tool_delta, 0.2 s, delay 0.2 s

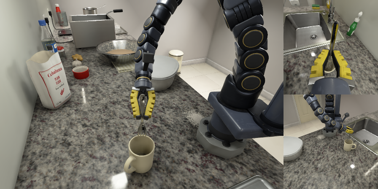R 7 272 307, -2 46 -89, -100 0 3, 2. Camera 484, 1 58 82, 100 -2 0

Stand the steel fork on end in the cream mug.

R450501498499530500498
